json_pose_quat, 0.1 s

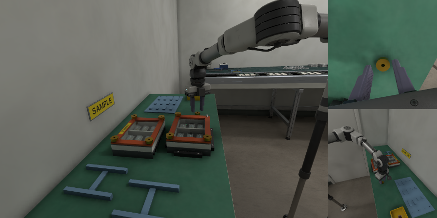R 706 -206 32, 1 0 -100, -97 -26 -1, 35. Base. Camera 868 574 346, 0 -93 -36, -100 2 -6
{"arm": {"position": [0.706, -0.206, 0.032], "rotation": [0.002, -0.793, 0.609, -0.002], "gripper": 0.035}, "base": [0.000, 0.000, 0.000]}

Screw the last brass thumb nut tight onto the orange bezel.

{"arm": {"position": [0.705, -0.206, 0.017], "rotation": [0.002, -0.795, 0.607, -0.001]}, "base": [0.000, 0.000, -0.001]}
